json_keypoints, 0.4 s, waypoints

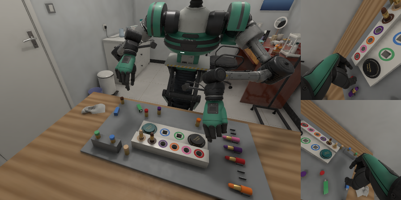R 428 -219 972, 0 0 -100, 100 1 0, 18, tips 15 24 124, 15 70 125, 6 43 75, -10 40 66, -21 39 59. L 528 159 877, -2 30 -95, -100 8 5, 15, tips 15 -26 124, 16 -68 126, 7 -44 74, -10 -40 66, -22 -39 59. Base. Camera 928 51 1292, -77 -26 -59, -32 95 0
{"right": {"points": [428.1, -218.7, 1091.9, 409.0, -219.0, 971.9, 446.7, -218.7, 971.9], "thumb": [15.1, 23.9, 123.9], "index": [15.5, 69.8, 125.1], "middle": [6.4, 43.4, 74.6], "ring": [-9.8, 40.2, 66.5], "little": [-21.3, 38.6, 59.5]}, "left": {"points": [531.0, 123.0, 991.2, 511.2, 159.9, 877.4, 545.8, 157.2, 875.8], "thumb": [15.0, -26.1, 124.3], "index": [15.6, -67.9, 125.9], "middle": [6.6, -43.8, 73.7], "ring": [-10.0, -40.4, 65.7], "little": [-21.6, -38.9, 59.5]}, "base": [0.0, 0.0, 0.000]}

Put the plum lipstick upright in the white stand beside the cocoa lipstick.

{"right": {"points": [427.9, -218.8, 1092.0, 408.7, -219.1, 972.1, 446.6, -218.8, 972.0], "thumb": [15.2, 23.6, 123.9], "index": [15.4, 70.0, 125.1], "middle": [6.3, 43.4, 74.7], "ring": [-9.8, 40.2, 66.6], "little": [-21.1, 38.5, 59.4]}, "left": {"points": [501.8, 172.5, 943.3, 483.4, 248.4, 850.5, 517.9, 248.7, 850.4], "thumb": [14.9, -26.3, 124.3], "index": [15.1, -68.5, 125.9], "middle": [6.5, -43.2, 73.1], "ring": [-10.0, -40.4, 65.8], "little": [-21.4, -38.8, 59.5]}, "base": [0.0, 0.1, 0.000]}
